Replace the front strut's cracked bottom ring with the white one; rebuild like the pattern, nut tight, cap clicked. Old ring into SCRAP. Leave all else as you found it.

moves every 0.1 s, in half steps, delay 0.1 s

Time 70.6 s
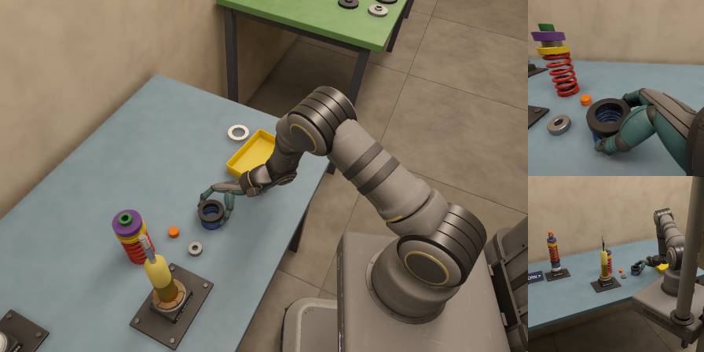C553 R475709375459571442418500558053t513504605i520570606m505569606e527607358

R502500499t500499500i500501500m500501500
Rt500498500i500502500m500502500
Rt500498500i500503500m500503500
Rt500493500i500510500m500512500
Rt500489499i500514500m500515500
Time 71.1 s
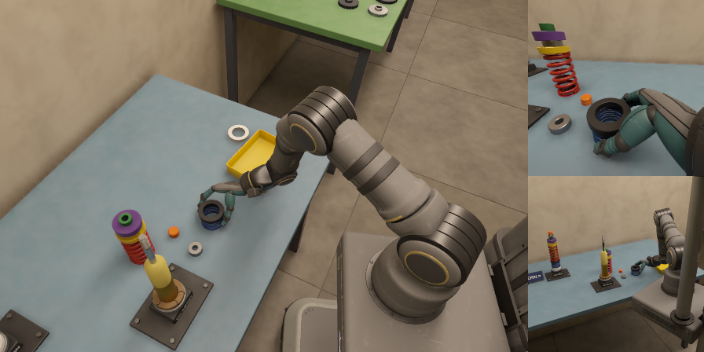C553 R475709375459571442418500558063t513499605i520575606m505575606e527607358

Rt500490499i500513499m500515500
hold
R501500502i500503499m500503499
R502498506
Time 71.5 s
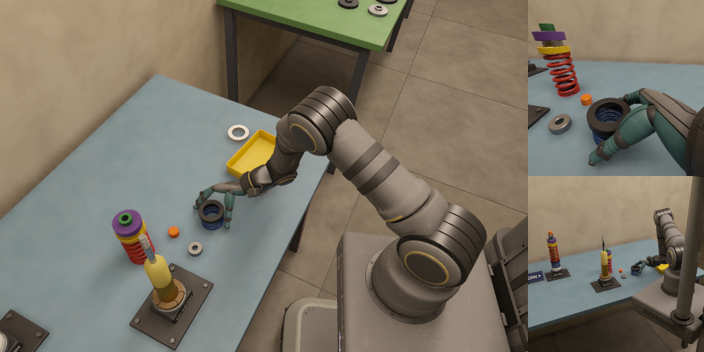C553 R475709375459571442418500558080t513490603i520588605m506589606e527607358

R512492521
R524480540
R533462548
R530442545
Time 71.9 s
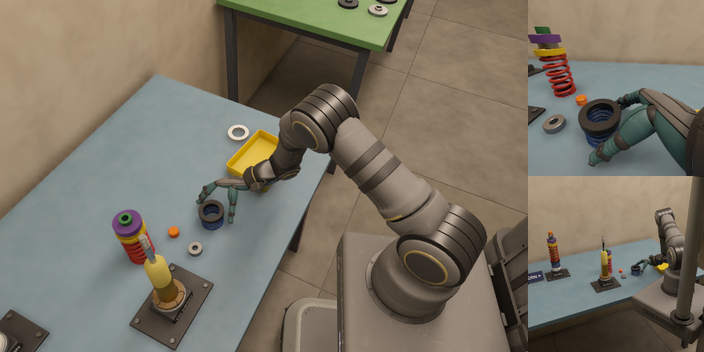C553 R478706381459571442418500558080t512490603i520589604m506589605e529606359

R513422513500496500500
R491412476500490500500
R470432432500482500500
R454460403500474500500e486464450
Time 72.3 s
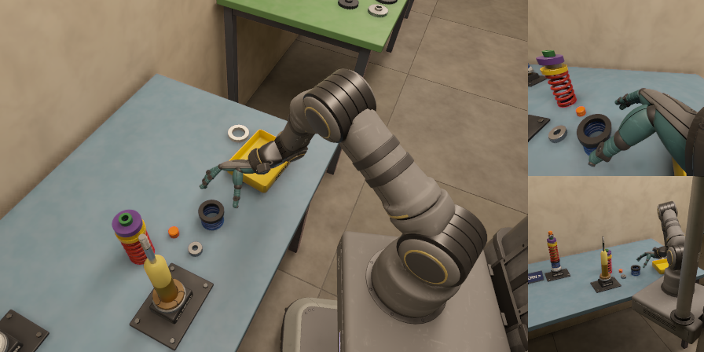C553 R479692379462571441416500554080t512490603i520589604m506589605e532595355

R446486387499470498500
R444492381500468500500
R444494381500468500500
R446494380500468500500
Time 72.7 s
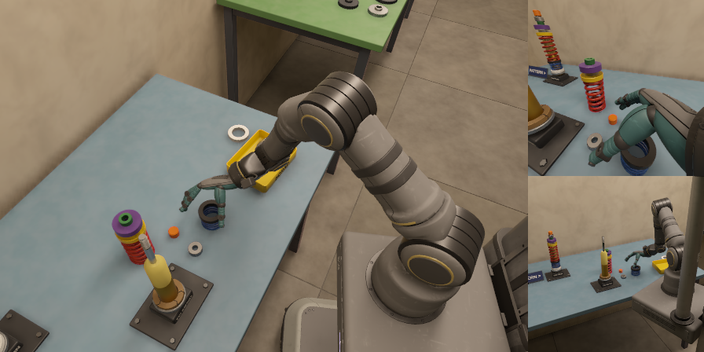C553 R470690358474571435407500537080t512490603i520589604m506589605e528592346

R444494381500468500500
R447496384500468500500
R457504394500470500500
R469514410500476500500
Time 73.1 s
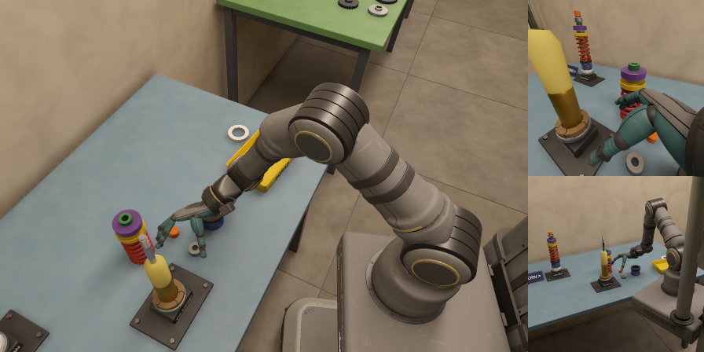C553 R461690338487571431402500518080t512490603i520589604m506589605e524593340

R484514441500484500500
R492508473
hold
hold
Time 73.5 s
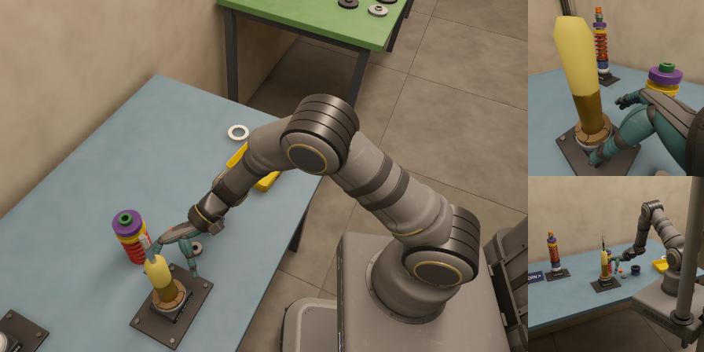C553 R459692330492571430401500511080t512490603i520589604m506589605e522594338

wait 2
Ri498500500m499487499
Ri495500500m498461488
Ri494500499m499454471
R500498500i495500499m501466462
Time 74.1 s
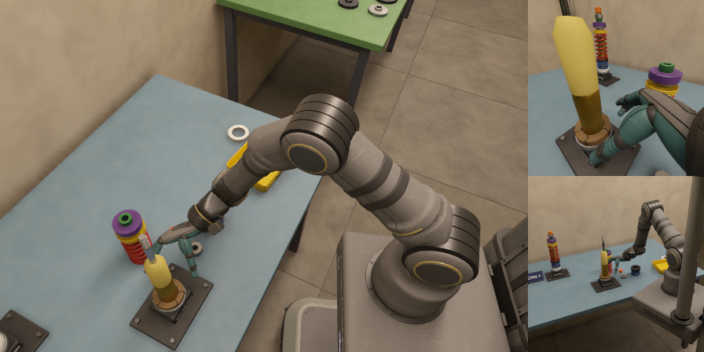C553 R459692330492571430401500511067t513490603i516588604m504551593e522594338

Rm501485470
Ri499501500
hold
hold
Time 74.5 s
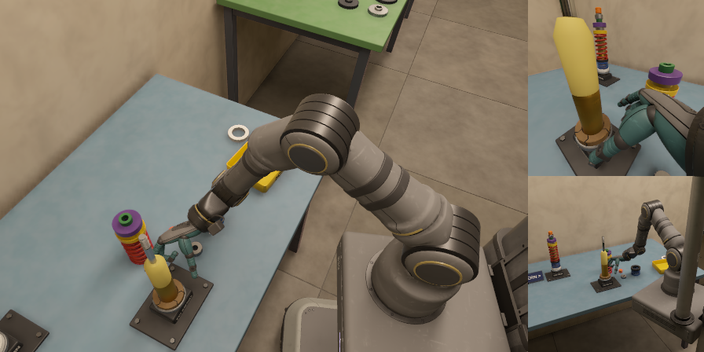C553 R459691330492571430401500511060t513490603i513590604m505537563e523594338

hold
R499510483t500509501i500495501
R497520467
R495528455t500508501i500495501
R495526458t500505500i500493500
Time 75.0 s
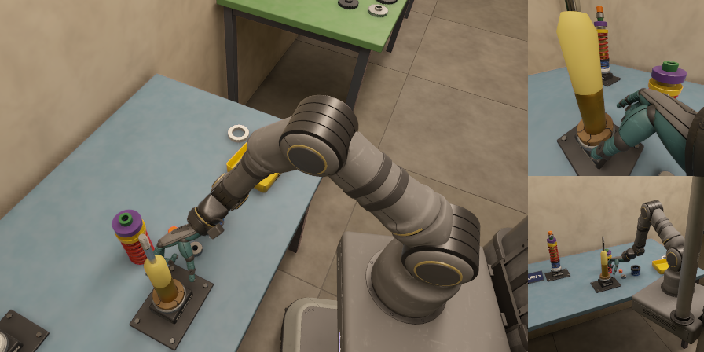C553 R458694327492571430401500511050t513498604i513584605m505536563e521595337

R496518470t500505500i500493500
R498510481t500505500i500494500
R498504491t500505500i500494500
Rt500505500i500494500
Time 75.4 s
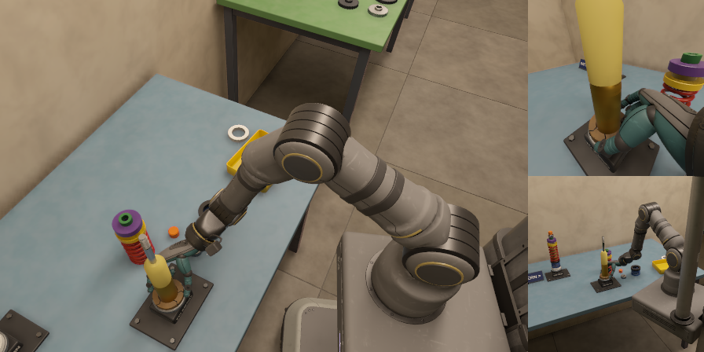C553 R458697321492571430401500511040t513503604i513577605m505536563e520597336

Rt500502500i500497500
R500500500t500508500i500492500m500500498
Rt500513500i500487500m500500497
Rt500515500i500486500
Rt501516500i501485500m500500497
Rt501516499
Rm501500497
R500496500t500515499
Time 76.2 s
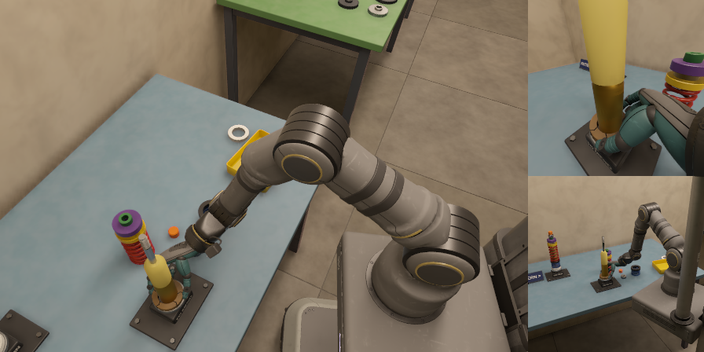C553 R458697321492571430401500511037t513505605i513574605m505536558e520597336

R500478500
R500452500i501484499m500500497
R498422501
R500404500
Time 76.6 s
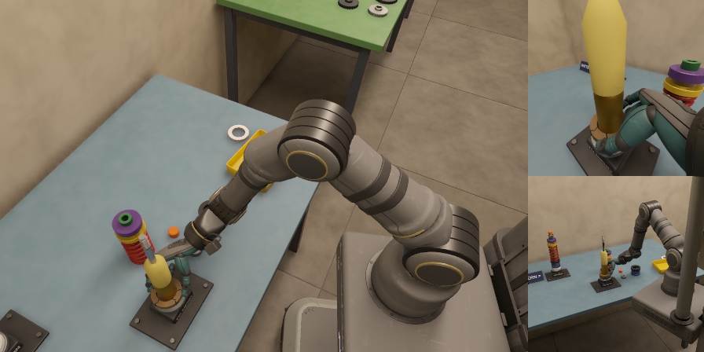C553 R458690321492571430401500511037t512505605i513574605m506537555e523592334

R500392500
R500390500t501515499m500501499
R498388501
R498388501
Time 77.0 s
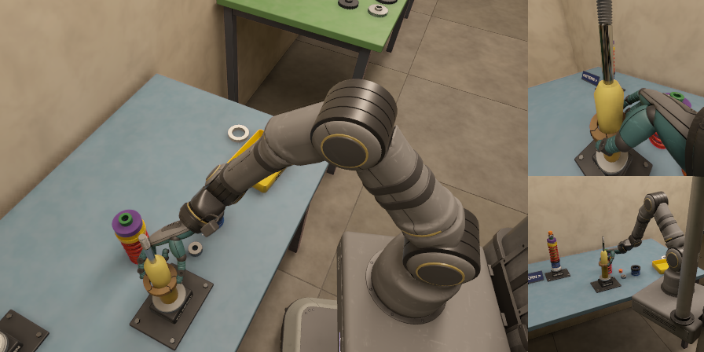C553 R458671321492571430401500512038t512505604i513574605m506537553e533580330

R500388500
R500388500
R501390502
R500390503
